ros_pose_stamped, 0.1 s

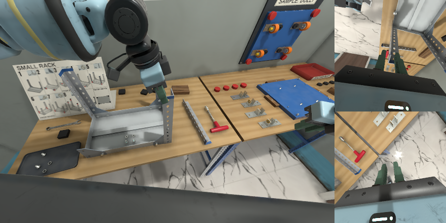R 405 -424 237, 32 -9 -94, -27 -96 0, 19. L 428 42 320, 9 -26 -96, 96 29 1, 24. Base. Head 5 49. Camera 142 6 576, 66 5 -75, 8 -100 0
right_pose: {position: {x: 0.4049, y: -0.4235, z: 0.2374}, orientation: {x: 0.976, y: -0.133, z: 0.170, w: 0.025}}
right_gripper: {position: 0.0191}
left_pose: {position: {x: 0.4277, y: 0.0421, z: 0.3203}, orientation: {x: 0.592, y: 0.793, z: -0.079, w: 0.118}}
left_gripper: {position: 0.0239}
base: {forward: 0.0000, left: 0.0000, turn_left: 0.000}
head: {pan: 0.081, tilt: 0.850}

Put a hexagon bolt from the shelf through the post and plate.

right_pose: {position: {x: 0.4046, y: -0.4234, z: 0.2375}, orientation: {x: 0.976, y: -0.133, z: 0.170, w: 0.025}}
left_pose: {position: {x: 0.4123, y: 0.0459, z: 0.3443}, orientation: {x: 0.592, y: 0.793, z: -0.079, w: 0.118}}
head: {pan: 0.082, tilt: 0.850}
